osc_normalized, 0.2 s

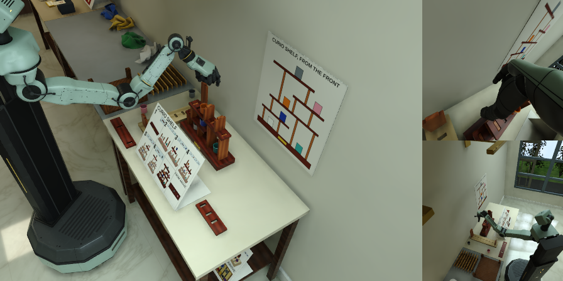R 630 541 1083, 7 23 -97, 100 -5 6, 51, tips 19 8 149, 19 104 150, 8 52 89, -13 49 80. Base. Camera 1157 -763 2111, -25 65 -72, 92 39 4

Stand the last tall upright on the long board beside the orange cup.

[-0.128, 0.175, -0.114, 0.055, 0.012, -0.241, 0.11, 0.000, 0.000, 0.000, 0.000, 0.000, 0.000, 0.000, 0.000, 0.000, 0.000, 0.000, 0.000, 0.000, 0.000, 0.000]
